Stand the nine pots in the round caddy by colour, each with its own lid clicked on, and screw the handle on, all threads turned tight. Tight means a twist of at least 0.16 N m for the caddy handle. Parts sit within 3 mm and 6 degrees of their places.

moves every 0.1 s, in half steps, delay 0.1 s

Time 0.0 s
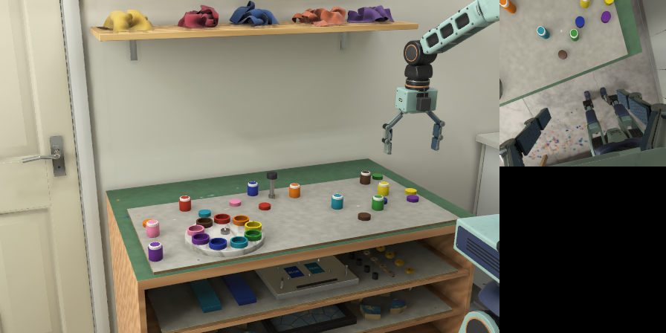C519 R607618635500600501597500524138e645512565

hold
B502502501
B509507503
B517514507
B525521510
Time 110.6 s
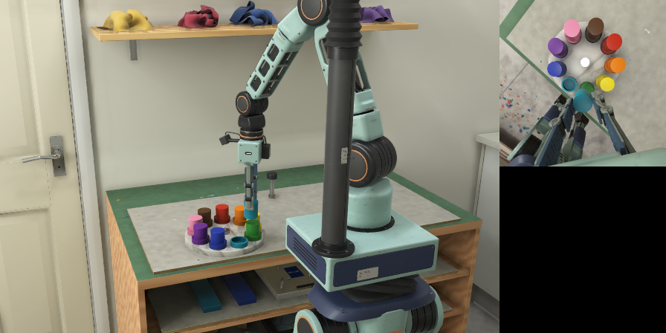C519 R490650620498600501516499599039e533515577

R462544467497490501500
R482550484
R494546494499498502500
R501526498
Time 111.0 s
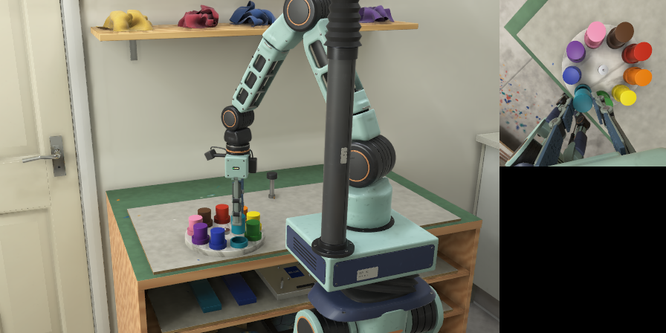C519 R483659614498600500510500600039e526519579

hold
R500500500
hold
hold
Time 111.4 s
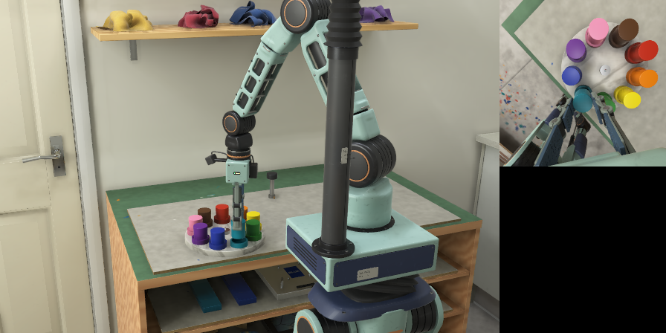C519 R483661614498600500509500600039e524520581

R502506501
R503514502502500501500
R503518502
R502516501
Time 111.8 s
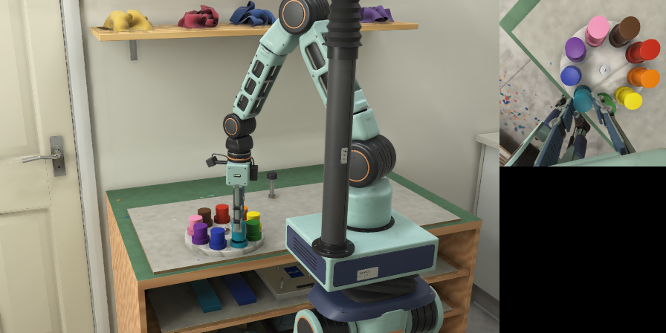C519 R483663614497600501509500600039e523520582

R501520498
R500522500
R500514500
hold
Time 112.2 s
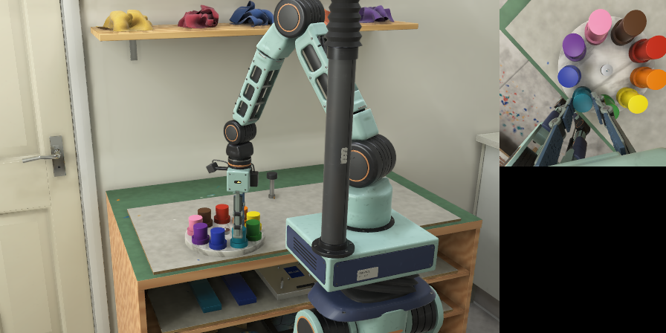C519 R483667614497600501509500600039e520523584

hold
R500502500498500499510
R500502500498500499508
hold
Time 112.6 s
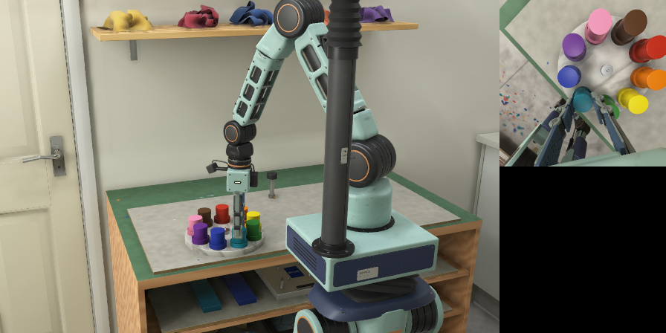C519 R483668614497600500509500600042e520523584

hold
R500488500
R500466500
R502444504
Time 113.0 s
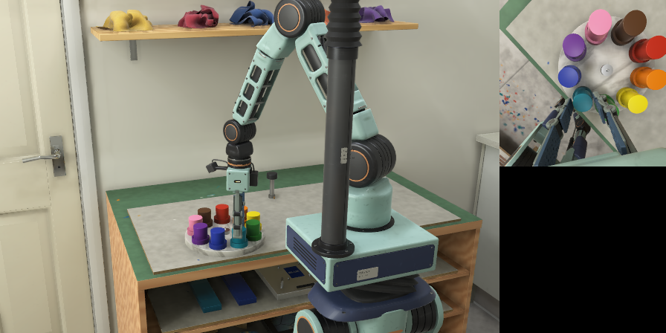C519 R483666614498600500509500600047e521522584

R503428511500502500500
R507432530500504500506
R514448556500506500500
R521468579498508499500
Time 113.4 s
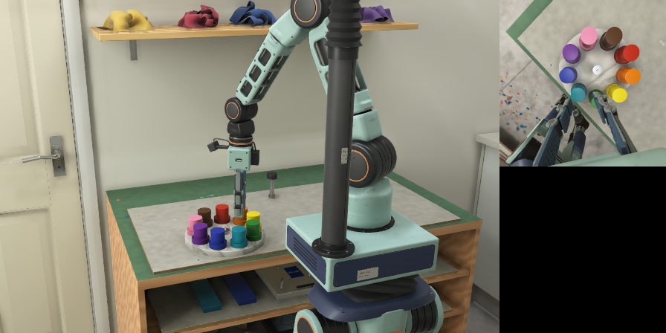C519 R485651619497600501511500599051e529517578

R524482593498508499500e496512528
R527492600500510500500
R527494600501510498500
R530496603501510498500
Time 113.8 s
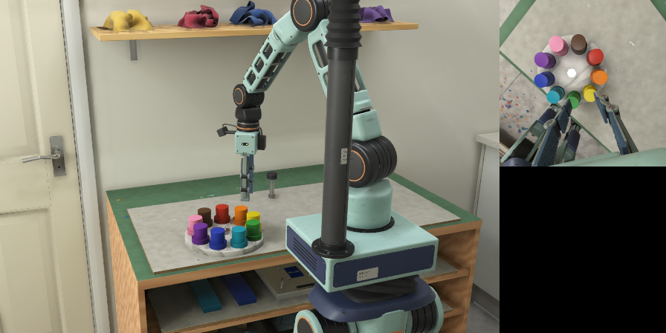C519 R490647639498600500518501598053e530519584

R530498603501510498500
R528498602501510498500
R528498602502510501500
R528502602502510501500
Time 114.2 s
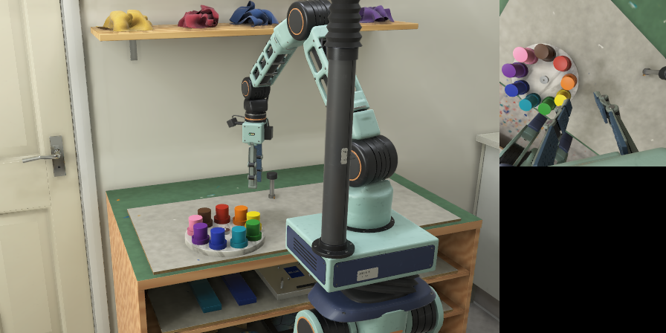C519 R497647662499600500526501597053e528525596

R531504602501510498500
R530506603501510498500
R528506602503510499500
R528508602503510499500
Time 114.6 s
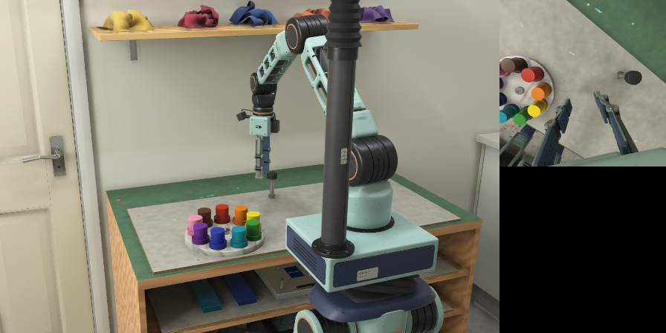C519 R504647685499600499533501594053e528535610

R528510602503510499500
R527514600500510500500
R524518593502510501500
R520520574503508499500
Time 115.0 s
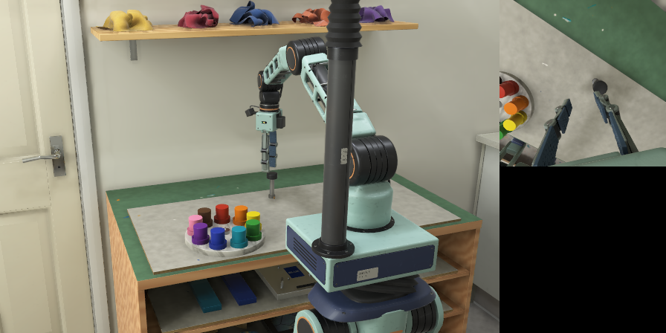C519 R511650709500600499541501591053e530555628

R511520550
R505514527503502499500
R501506510
hold
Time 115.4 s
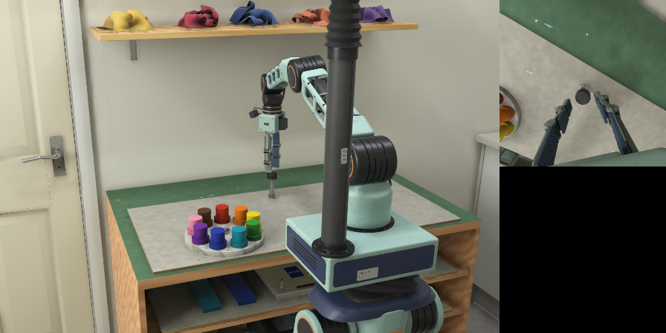C519 R512654716500600499543500590053e531563632

hold
hold
R500522500
R500544500
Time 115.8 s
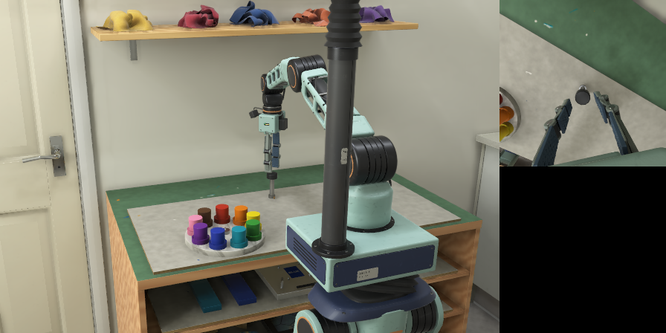C519 R512654716500600500543500590053e531563632

R500544500
R499526502500500500472
R500512500
R500506500
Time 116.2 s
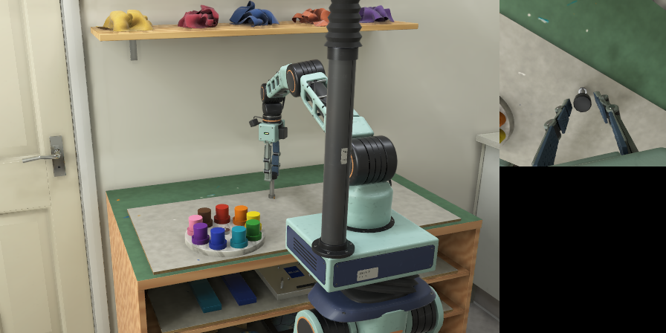C519 R512662716500600500543500590047e531567634

hold
hold
hold
hold
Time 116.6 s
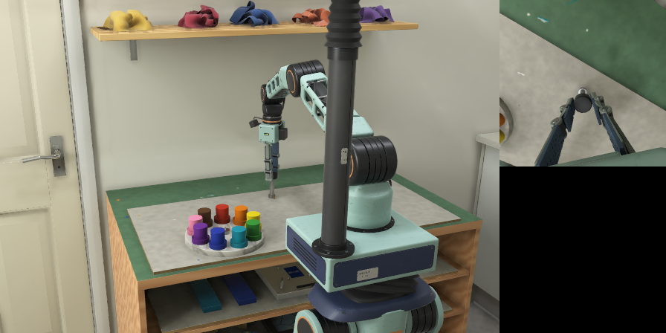C519 R512662716500600500543500590036e531567634

R496482491500496500500
R490462478500492500500
R478442456499486502500
R471436437499478502500e487420449
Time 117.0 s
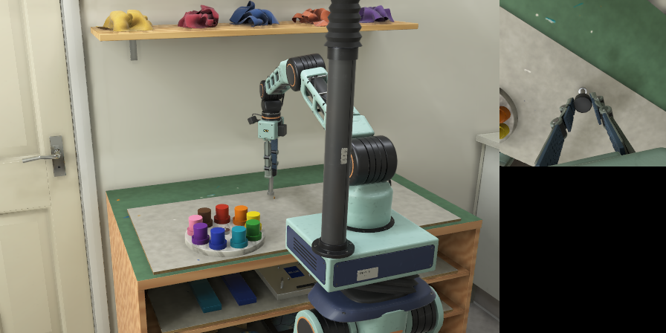C519 R511657712500600500539500592036e530562632

R463436423500472500500
R459440415498468499500
R459450411498468499500
R457456407498466499500
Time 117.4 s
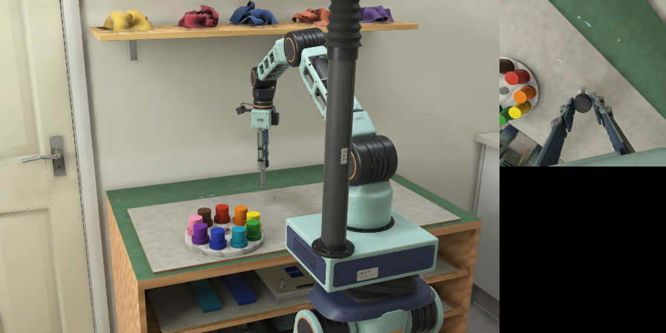C519 R502644695500600501518499598036e528544619

R454462403498464499500
R453470402497464501500
R454482403497466501500
R454490400498464499500
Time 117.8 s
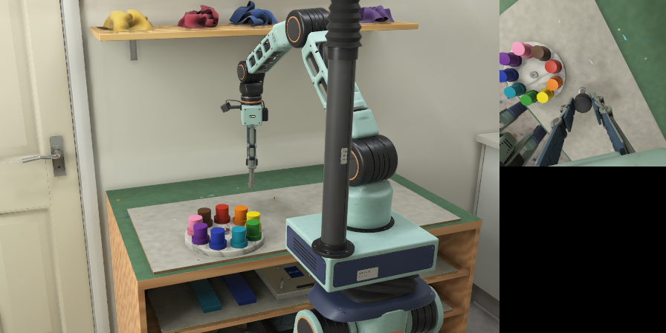C519 R492637674500600501492499600036e528530604

R454498400498464499500
R452508399498464499500
R453518402497464501500
R457526407499466502500
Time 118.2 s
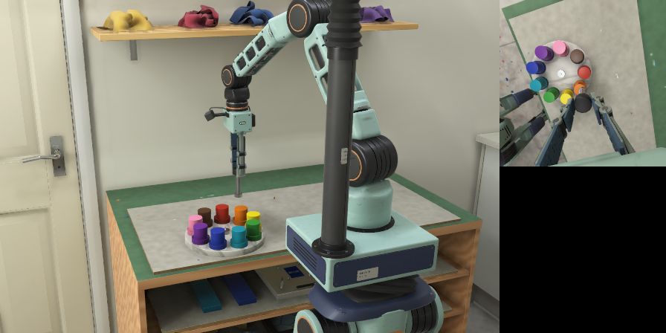C519 R482638652500600501465499594036e528523593

R460538416499468502500
R466546429498474499500
R478546456498484499500
R489538476499492502500
